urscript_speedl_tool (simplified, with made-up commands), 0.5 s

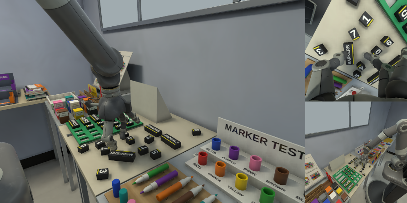R -136 338 590, 2 100 8, 28 -9 96, 47, tips 0 -37 176, 30 124 157, 0 34 179, -30 124 157. Base. Camera 1253, -1 32 95, 100 3 0

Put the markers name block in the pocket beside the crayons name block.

speedl(in_tool([-0.036, -0.040, 0.017, -0.02, 0.02, -0.16]), a=5)
rq_move(175)
set_thumb([0.000, 0.000, 0.000])
set_index([0.000, 0.000, 0.000])
set_middle([0.000, 0.000, 0.000])
set_ring([0.000, 0.000, 0.000])
set_base([0.000, 0.000, 0.000])
